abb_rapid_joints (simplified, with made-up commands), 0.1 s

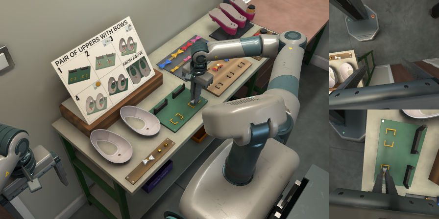R joints 88 77 -96 120 -94 83 -47, 470 -446 44, 0 0 -100, 100 0 0, 10. L joints 115 61 -87 126 -65 103 -112, 438 307 280, 0 0 -100, 0 100 0, 128. Torso joints 636. Base. Camera -54 382 1072, 43 -50 -75, -76 -65 0
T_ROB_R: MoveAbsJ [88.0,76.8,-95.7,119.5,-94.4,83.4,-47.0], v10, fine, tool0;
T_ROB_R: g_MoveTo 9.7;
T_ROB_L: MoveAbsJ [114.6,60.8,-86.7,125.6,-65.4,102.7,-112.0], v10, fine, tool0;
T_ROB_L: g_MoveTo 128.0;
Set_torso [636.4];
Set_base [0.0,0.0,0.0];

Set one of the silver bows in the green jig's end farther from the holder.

T_ROB_R: MoveAbsJ [87.6,76.7,-95.9,119.6,-94.8,82.9,-46.8], v20, fine, tool0;
T_ROB_R: g_MoveTo 0.0;
Set_base [0.0,0.1,0.0];
